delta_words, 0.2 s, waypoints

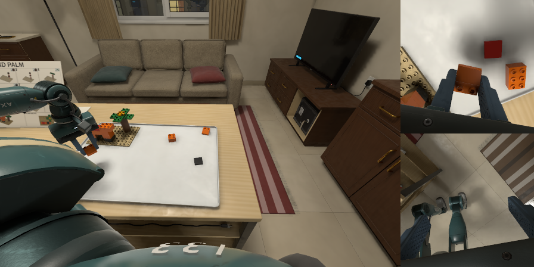R 425 222 83, 0 100 0, 86 0 -51, 110. L -388 410 391, 1 100 0, -71 0 -71, 31. Base. Head 31 41. Camera 495, 0 66 75, 100 0 0

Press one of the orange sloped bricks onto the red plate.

R right 0 L left 16 up 26 away 56 ccw 17 close 30 B500500500 E499500
